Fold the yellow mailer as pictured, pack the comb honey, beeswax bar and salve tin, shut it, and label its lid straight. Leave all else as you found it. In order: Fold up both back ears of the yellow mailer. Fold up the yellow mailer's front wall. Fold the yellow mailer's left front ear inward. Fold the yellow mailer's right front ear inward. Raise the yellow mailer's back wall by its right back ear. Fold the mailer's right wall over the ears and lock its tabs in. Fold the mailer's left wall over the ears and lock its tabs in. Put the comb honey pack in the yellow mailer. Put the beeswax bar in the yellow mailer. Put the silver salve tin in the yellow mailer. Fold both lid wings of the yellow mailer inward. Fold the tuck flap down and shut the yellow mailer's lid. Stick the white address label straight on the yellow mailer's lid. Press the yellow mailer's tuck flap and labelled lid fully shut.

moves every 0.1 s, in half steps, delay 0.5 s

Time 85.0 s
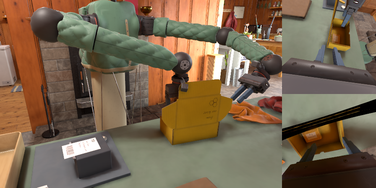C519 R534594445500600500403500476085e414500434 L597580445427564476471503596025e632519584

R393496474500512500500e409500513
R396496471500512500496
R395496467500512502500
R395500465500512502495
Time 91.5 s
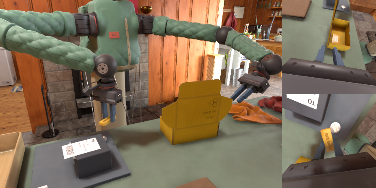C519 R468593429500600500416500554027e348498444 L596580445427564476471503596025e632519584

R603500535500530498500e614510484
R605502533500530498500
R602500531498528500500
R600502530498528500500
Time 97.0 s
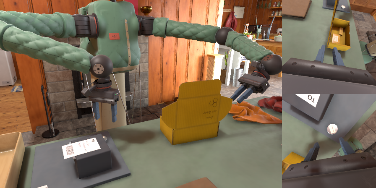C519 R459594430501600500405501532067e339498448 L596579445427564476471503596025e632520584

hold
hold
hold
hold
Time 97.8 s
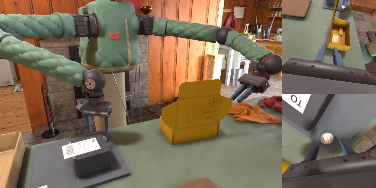C519 R453606429500600500403500523067e337502449 L596579445427564476471503596025e632519584

hold
R502506500
R506520499500502500500
R507530497
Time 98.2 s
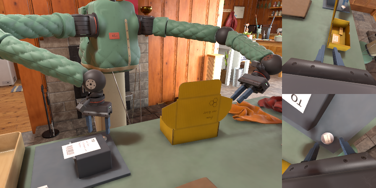C519 R453607429500600500403500523067e338502449 L596580445427564476471503596025e632520584

R505534497500500500497
R502530500
R502524502
R499512504
hold
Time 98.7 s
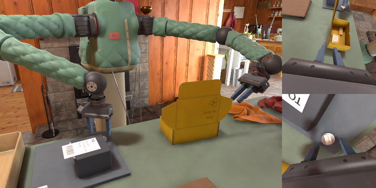C519 R454610428500600500403500523067e339503449 L596579445427564476471503596025e632519584

R500496502
R500496500498500500480
hold
R500496502500500500500
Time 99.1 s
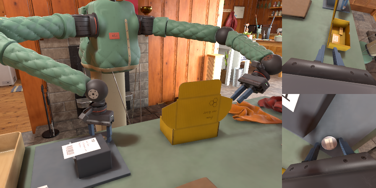C519 R455616428500600500403500523064e341506447 L596580445427564476471503596025e632519584

hold
R500498502500500500496
hold
hold
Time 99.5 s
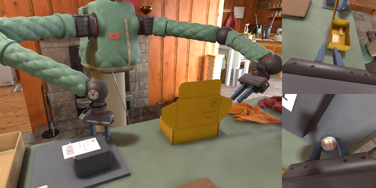C519 R455616428500600500403500523048e341507447 L596579445427564476471503596025e632519584

R500478502
R502456502e505484497
R502426502e498472500
R505406505e498468502
R526404510500494500500e518468492
R555422520500486500500
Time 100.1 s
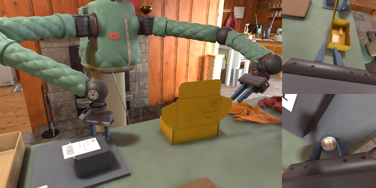C519 R454616428500600500403500523048e341507447 L597579445427564476471503596025e632519584

R582454526500480502500
R596482529500478502500
R604496531500476500500e609496459
R605496533500476498500
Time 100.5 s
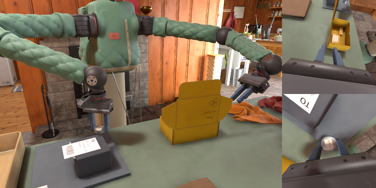C519 R455600428501600500403501523048e338501449 L596580445427564476471503596025e632520584

R603496533500476500500
R600496528500478500500
R605498523500478500500e618508477
R607500517498482498500e619506481
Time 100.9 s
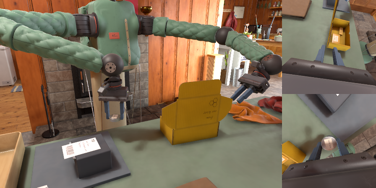C519 R473593433500600500400500509048e350497443 L597580445427564476471503596025e632520584

R606500511498484498500
R605500505500486498500
R604506502500486500500
R601502498498488500500
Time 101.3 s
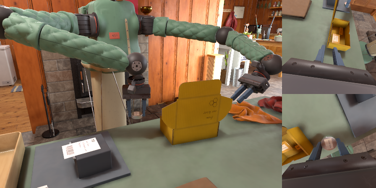C519 R495593439500600500400500492048e372497437 L597579445427564476471503596025e632519584

R598506499498488498500e609518508
R590518499500490498500
R555542500500494500500
R525564499
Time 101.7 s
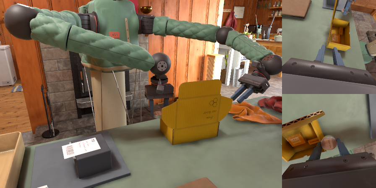C519 R518594440500600500402500480048e395498434 L597580445427564476471503596025e632519584

R500580500
R496578501
R496554499
R498536502
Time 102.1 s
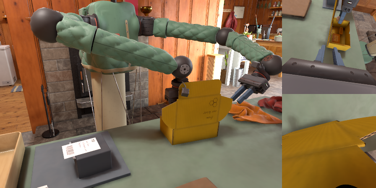C519 R538597440500600500404500472048e416500434 L597580445427564476471503596025e632520584

R500522502
R498516502
R498508500
R496502499500500500510
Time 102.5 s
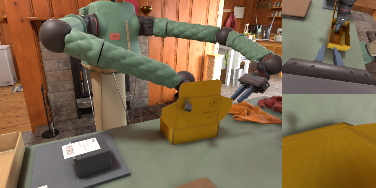C519 R539613439500600500404500472048e421509435 L597579445427564476471503596025e632520584

R498498502500500500507
hold
hold
hold
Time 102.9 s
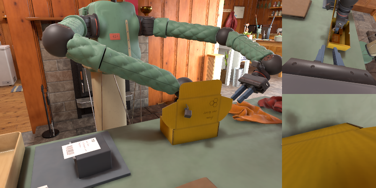C519 R540618439500600500404500472048e422513436 L597580446427564476471503596025e632520584

hold
hold
hold
R494496501
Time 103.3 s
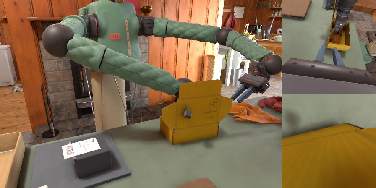C519 R540619439500600500404500472055e423514436 L597580445427564476471503596025e632520584

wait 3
R498476502
R498450502
R498418500
R496398501
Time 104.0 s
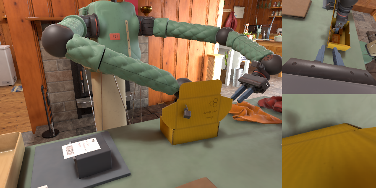C519 R539619439500600500404500472055e422513436 L597580445427564476471503596025e632520584

R484398500500508498500
R472406498502518498497e470460496 Le491510477
R458426495502528498500
R452446496505534497500
